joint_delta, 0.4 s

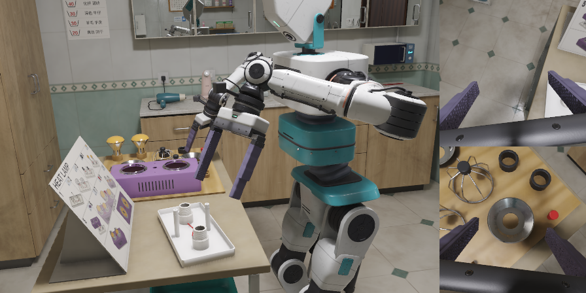R joints 63 94 -86 132 -133 76 102, 348 -479 85, 28 -38 -88, -81 -59 0, 123. L joints 93 77 -77 118 -108 89 59, 490 403 269, 47 17 -87, 34 -94 0, 128. Torso joints 384. Base. Camera 697 1232 625, -24 -92 -30, -96 26 -4

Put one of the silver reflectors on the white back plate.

R479471486454476471511500 B500500500
